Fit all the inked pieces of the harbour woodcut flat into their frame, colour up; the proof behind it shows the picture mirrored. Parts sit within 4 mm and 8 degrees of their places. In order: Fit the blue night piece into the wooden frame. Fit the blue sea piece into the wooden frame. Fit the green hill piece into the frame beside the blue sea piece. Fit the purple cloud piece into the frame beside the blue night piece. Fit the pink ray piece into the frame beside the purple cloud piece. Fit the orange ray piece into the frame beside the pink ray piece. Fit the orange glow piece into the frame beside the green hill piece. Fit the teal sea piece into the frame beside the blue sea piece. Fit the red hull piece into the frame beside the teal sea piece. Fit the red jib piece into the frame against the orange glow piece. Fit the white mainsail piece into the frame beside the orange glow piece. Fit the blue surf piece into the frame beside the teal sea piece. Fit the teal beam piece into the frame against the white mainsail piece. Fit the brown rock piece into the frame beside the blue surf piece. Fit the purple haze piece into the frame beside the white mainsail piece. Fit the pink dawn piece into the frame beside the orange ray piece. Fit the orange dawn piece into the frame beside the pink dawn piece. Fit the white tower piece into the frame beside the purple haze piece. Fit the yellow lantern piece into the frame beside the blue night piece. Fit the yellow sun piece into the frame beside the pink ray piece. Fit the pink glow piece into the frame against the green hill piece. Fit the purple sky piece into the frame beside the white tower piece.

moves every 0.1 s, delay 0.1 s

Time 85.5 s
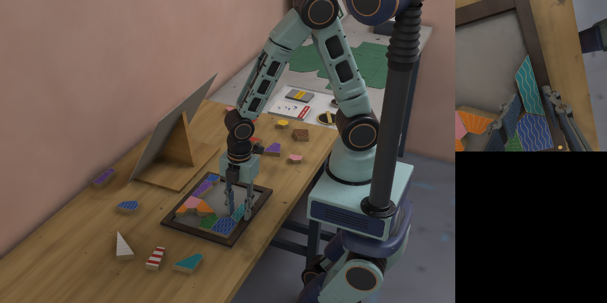C532 R507762585499600502589501455040e553619595

R502477517500509500500
R504479537499515499500
R505485552499521499500
R507493559500524500500
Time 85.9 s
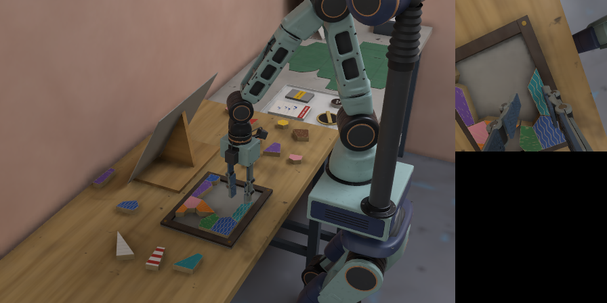C532 R508754596500600501580500440040e561616598

R507497561501527500500
R507499562501528499500
R507501563501530499500
R507501562501530500500
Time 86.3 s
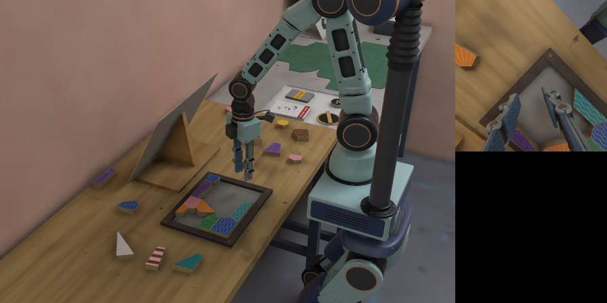C532 R510753624501600500549500413040e563616604

R507500561501530500500
R507500562501530500500
R506501563501530500500
R507501563501530500500
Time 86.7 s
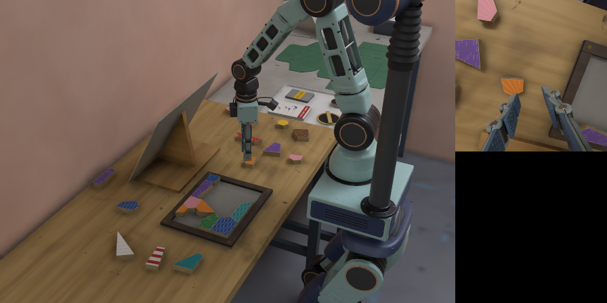C532 R513753651501600499504499400040e558618612

R507501561501528500500
R507501560501526500500
R506503554501521500500e483514521
R505504545502517500500
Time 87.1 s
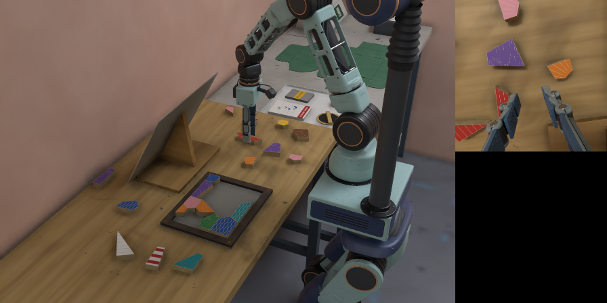C532 R516753678500600499463499407040e551623624

R503505532502512500500
R502506522501508500500
R501506512501504500500
R501503505501502500500
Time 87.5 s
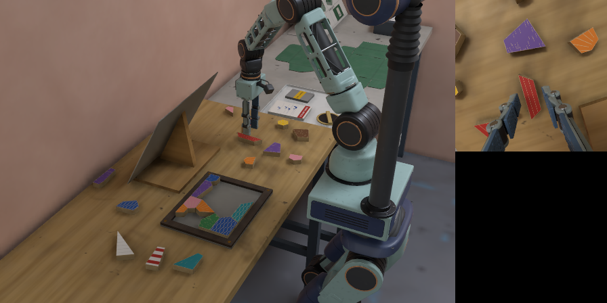C532 R517756691501600499448500414040e546629631

hold
hold
hold
R499506499
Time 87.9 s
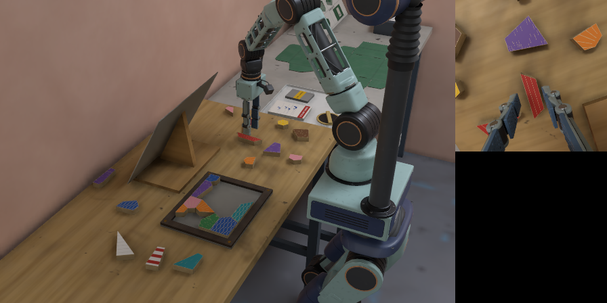C532 R517756692500600500447500415040e545630632

R499512499500499501500
R499514499
R500513499
R500511500
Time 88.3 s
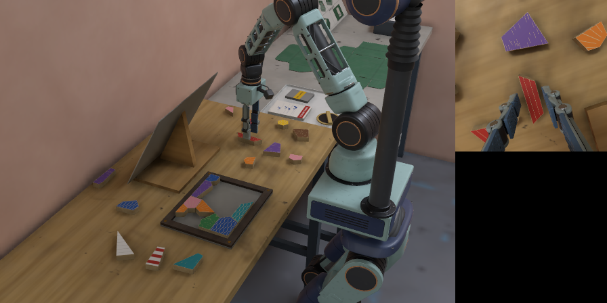C532 R517761691500600500448500414040e544631634

R500510500
R500506500
hold
hold
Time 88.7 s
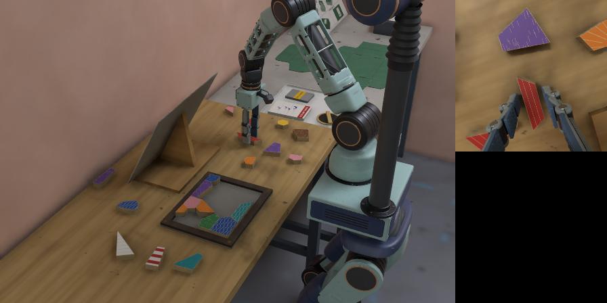C532 R517764691500600500448500414040e543633635

R500500500500500500479
hold
hold
hold
hold
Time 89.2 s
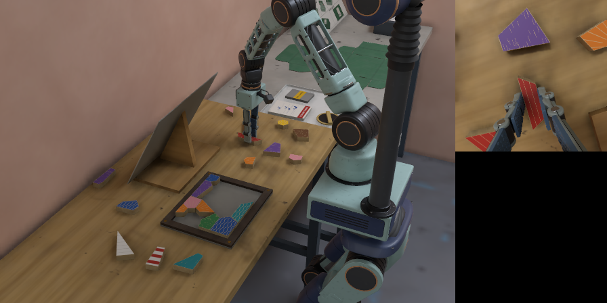C532 R517764691500600500448500414025e543633635

hold
R500498500500500500494
R499489498500499500500
R498480494500496500500
R497479477500489500500
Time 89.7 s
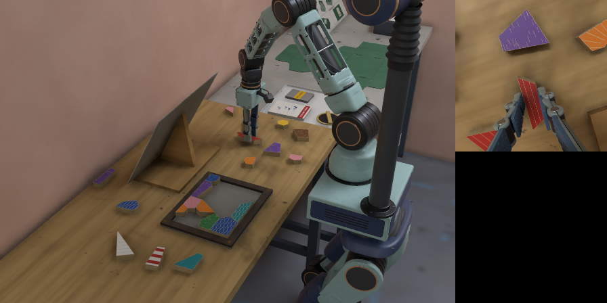C532 R516762691499600500449500414024e544632634

R494484459500482500500
R491490448500477499500
R490495444500474499500
R491498443499472500500
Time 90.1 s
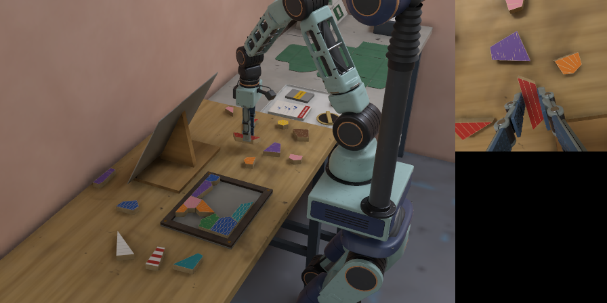C532 R514755675499600501472500404024e550624624

R491500442499470500500
R491500442499469499500
R490500442499469499500
R490500443499470500500
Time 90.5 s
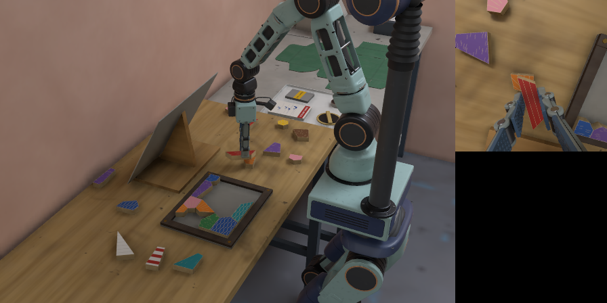C532 R511755649500600501517501401024e556619614

R490500442499469500500
R491500443499470500500
R491500443499471500500
R491500444499473500500
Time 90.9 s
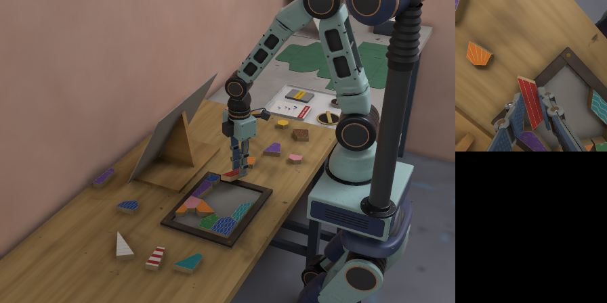C532 R507755624500600501560501420024e559617606

R491500448499476500500
R493501456499481500500
R494501465499486500500
R495502474499491500500
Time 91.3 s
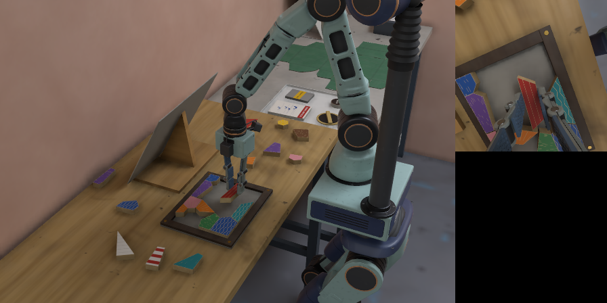C532 R504755602500600502585501447024e558617601

R497502483499494500500
R499502492
R500500498
R500500500
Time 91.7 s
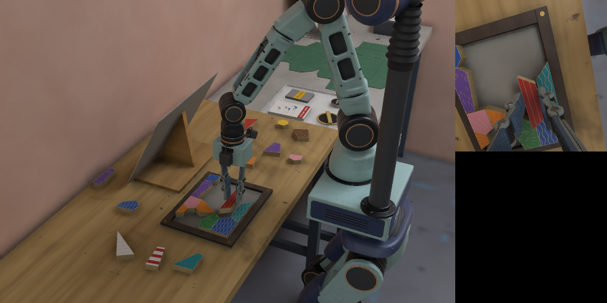C532 R503756593500600501590500456024e556617599

hold
hold
R500502501500499500500
R500505501
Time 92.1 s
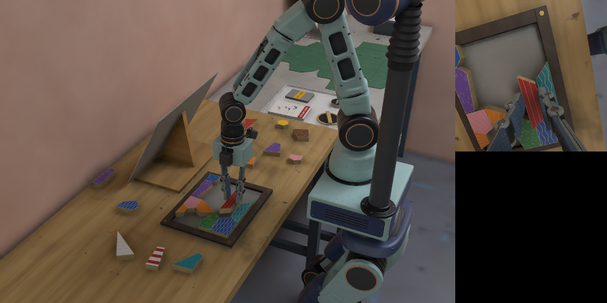C532 R503756593500600501590500456024e556617599

R500508500
R500509500
R500509500
R500508500
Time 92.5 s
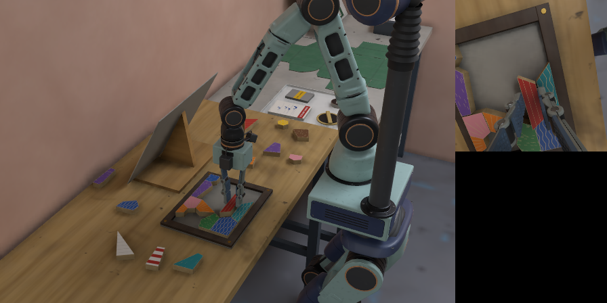C532 R502759593500600501590500457024e553618600

R500505498
R500503496
hold
hold
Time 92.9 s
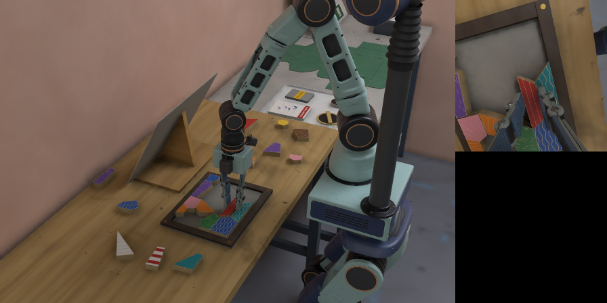C532 R503762592500600501590500456024e551619599

hold
R500500500500500500510
R500500500500500500506
hold
hold
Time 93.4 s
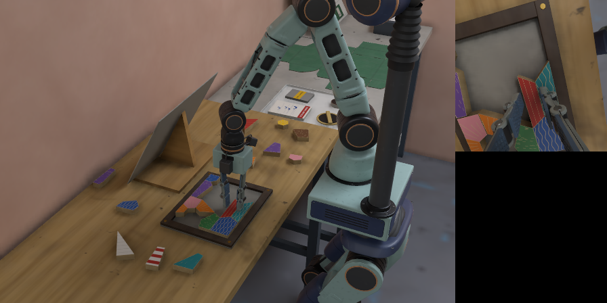C532 R503762592500600500590500456030e551619599

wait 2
R501489503500500500528
R503479509
R506479526
R510486541500501500500
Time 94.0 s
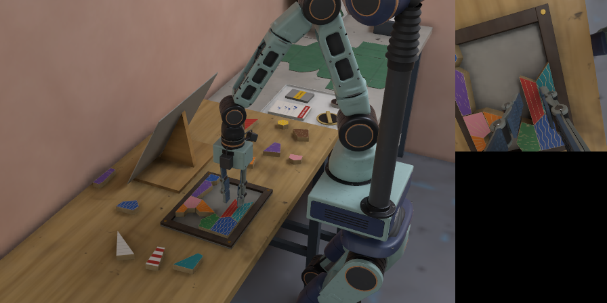C532 R503757594500600501590500456037e556618600

R511492550
R513496552500502499500
R513499552
R512500552501501500500
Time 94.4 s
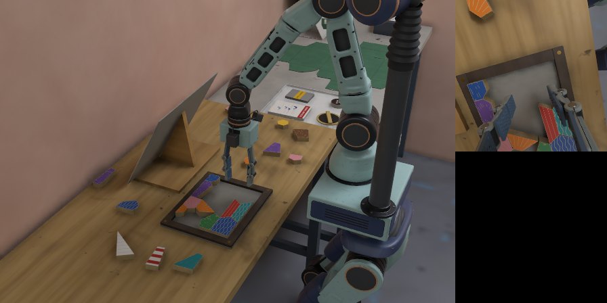C532 R508753615500600500589500455058e563616605

R512500552501502500500
R511500553e495503512
R510501554501502500500
R509501552
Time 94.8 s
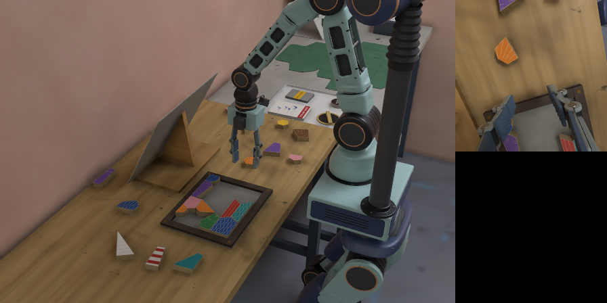C532 R512752638500600500588500453058e562616611

R508500553501502500500
R506500553501502500500
R505501553501502499500
R504501554
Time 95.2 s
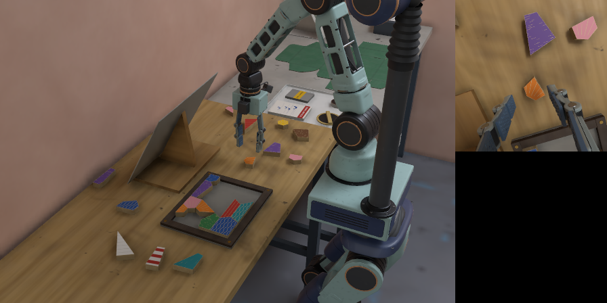C532 R515753661500600500587500450058e559619620

R503500554501502500500
R502500554
R501500553500502500500
R500501553
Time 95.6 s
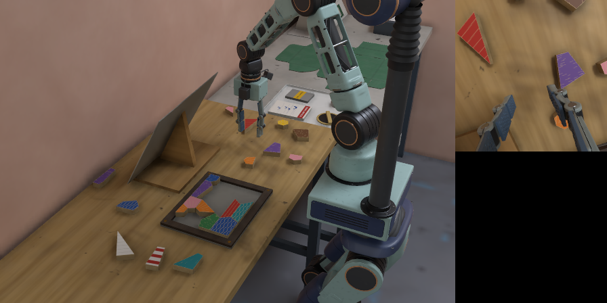C532 R516753685500600500586500448058e555625632

R500501553501501501500
R500502552501501501500
R500503546501502500500
R500505538
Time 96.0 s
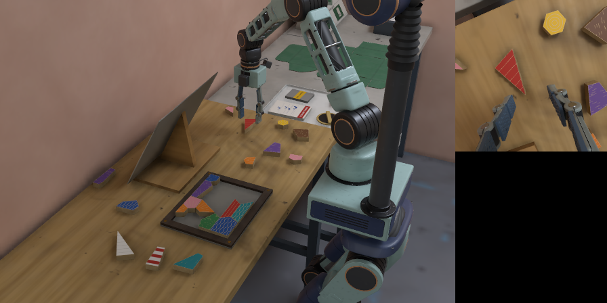C532 R516753708500600499584499446058e552634646

R500506527e494515514
R500506517
R500504508
hold
